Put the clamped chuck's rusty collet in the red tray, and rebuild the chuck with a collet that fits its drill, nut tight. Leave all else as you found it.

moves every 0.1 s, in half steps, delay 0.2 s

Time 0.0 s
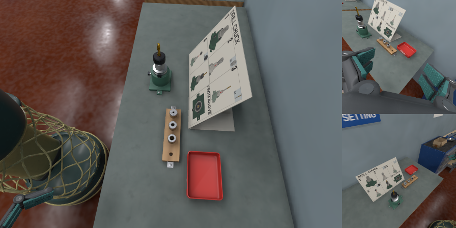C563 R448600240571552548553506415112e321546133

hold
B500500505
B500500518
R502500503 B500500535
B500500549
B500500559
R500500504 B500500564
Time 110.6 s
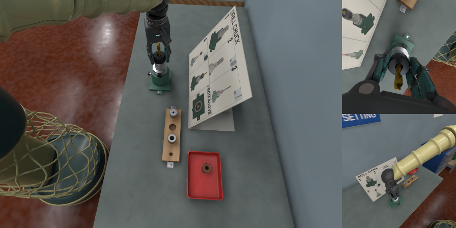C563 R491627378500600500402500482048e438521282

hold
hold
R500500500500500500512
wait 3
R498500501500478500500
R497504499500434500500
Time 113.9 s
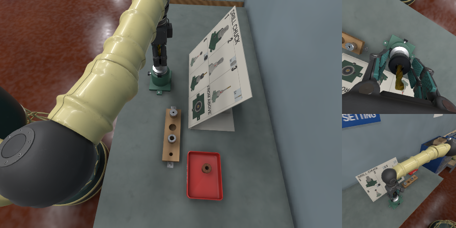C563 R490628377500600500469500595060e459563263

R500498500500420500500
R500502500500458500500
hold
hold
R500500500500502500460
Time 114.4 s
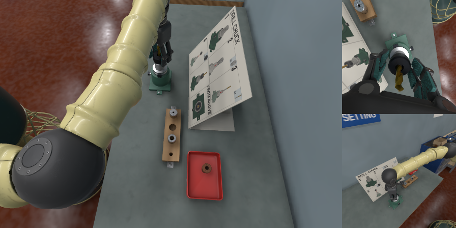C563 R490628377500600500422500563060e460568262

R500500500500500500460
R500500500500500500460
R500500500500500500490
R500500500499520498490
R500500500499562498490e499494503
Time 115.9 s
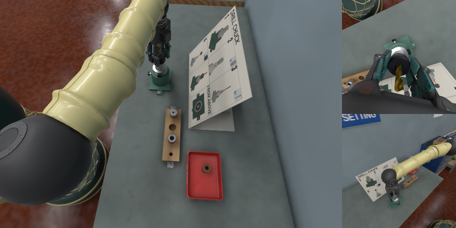C563 R490628378499600500584500554048e457558264

R500500500502606499500
R500500500502604499500
R500500500499606498500
R500500500499604498500
R500502500499606498500
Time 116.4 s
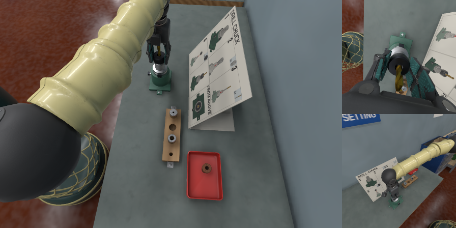C563 R490628378499600500595501468048e455552265

R500502500499604498500
R500502500499604498500
R500502500499604498500
R498502501499604498500
R498502501499604498500
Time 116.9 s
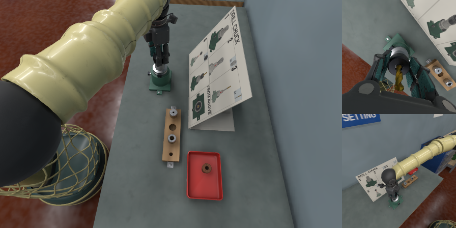C563 R490628378499600500525501403048e452544268

R498502501499606498500
R498502501499608498500
R498502501499608498500
R498504501500608500500
R498504501500610500500
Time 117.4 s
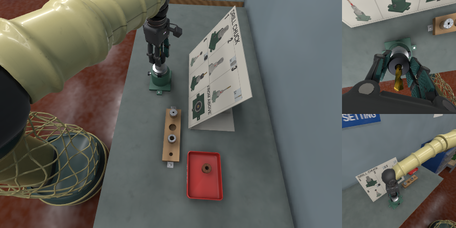C563 R491628378500600500425500434048e447534272

R498504501500594500500
R498504501498550501500
R498504501498514501500
hold
hold
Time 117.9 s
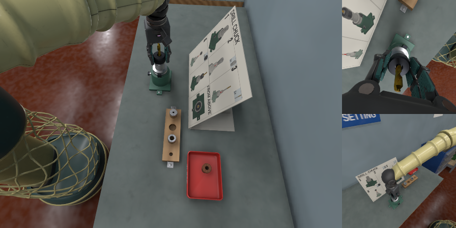C563 R491628378500600500402500482048e443527277

R500500500500500500500
hold
hold
hold
R500500500500500500512
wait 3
R498500501500488500500
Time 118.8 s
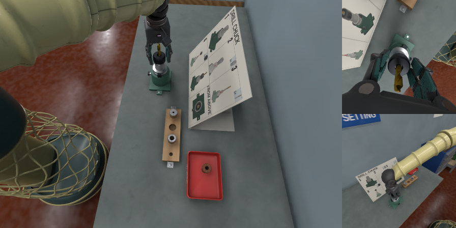C563 R491628378500600500402500482060e443527277

R498500501500448500500
R498502501498410501500
R502502499498392501500
R502500499500390500500
R500500500500390500500
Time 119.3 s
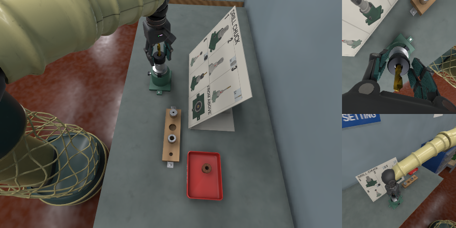C563 R490628378500600500420500440060e447533273

R498500501500390500500
R500500500500392500500
R500500500498394501500
R498500501498394501500
R500498500500396500500
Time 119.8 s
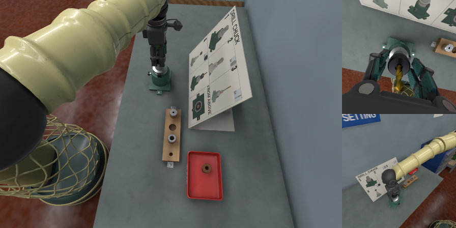C563 R490628377500600500511500401060e452543268

R500500500501396502500
R500500500498394501500
R499502503498396501500
R498500501500396500500
R500500500500396500500
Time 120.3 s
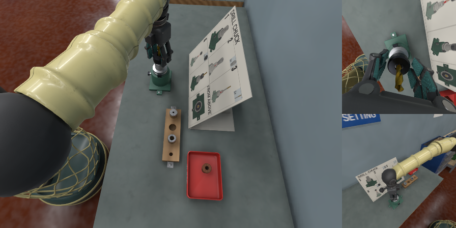C563 R490628378500600500593500463060e455552266

R501498497500396500500
R500500500498394501500
R499500503498394501500
R500500500500396500500
R500500500500394500500
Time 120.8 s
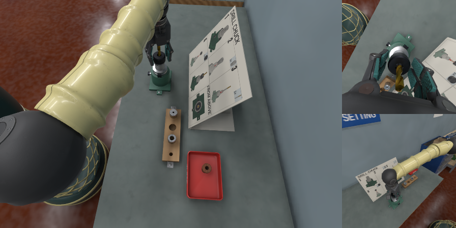C563 R490628378500600500587500549060e457558264

R500500500500394500500
R498500501498396501500
R498500501498396501500e506526499
R500500500500398500500
R500500500500400500500e507536496
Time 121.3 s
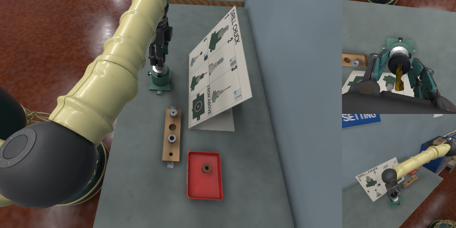C563 R490628378500600500506500600060e459565263

R498500501500400500500
R500500500500404500500
R500498500500438500500
R500500500499476498500
hold
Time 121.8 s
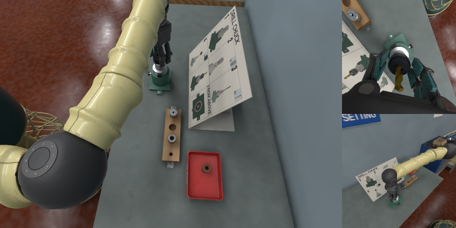C563 R490628378500600500425499567060e460571262

R500500500500500500460
R500500500500502500460
R500500500500502500460
R500500500500500500460
R500500500500504500490
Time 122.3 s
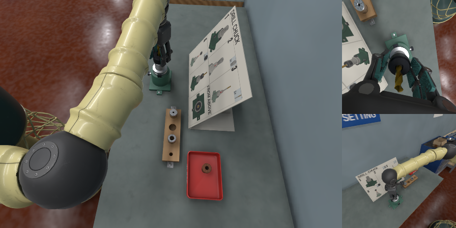C563 R490628378500600500423500563047e460571262

R500500500500540500490e494466506
R500500500500582500490
R500500500500602500500
R500500500500606500500
R500500500500606500500
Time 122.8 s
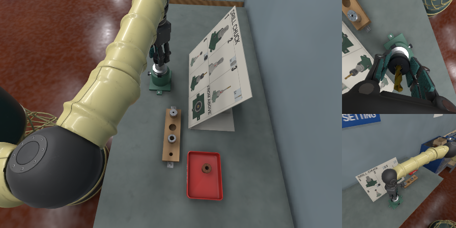C563 R490628378500600500453500588047e459565263

R500500500500606500500
R500500500500606500500
R500500500500604500500
R500502500500604500500
R500502500499606498500
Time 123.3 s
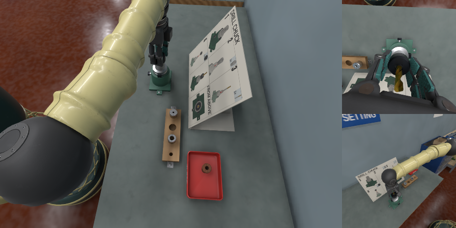C563 R490628378500600500557500582047e457558264

R500502500499606498500
R500502500499604498500
R500502500501606497500
R500502500501606497500
R500502500501606497500
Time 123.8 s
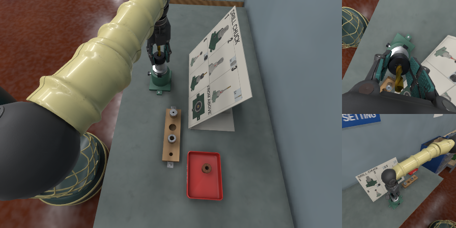C563 R490628378499600500600501498047e455551266

R500502500499604498500
R500502500499606498500
R500502500499604498500e482458517
R500502500499606498500
R498504501499606498500
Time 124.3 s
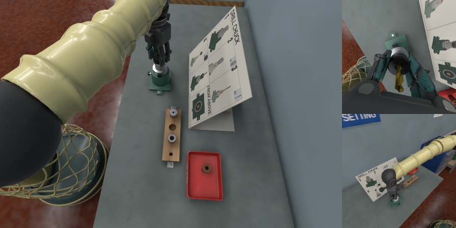C563 R490628378499600501552501415047e452542268

R498504501499608498500
R498504501499610498500
R498504501497610499500
R498504501497610499500
R498504501497610499500
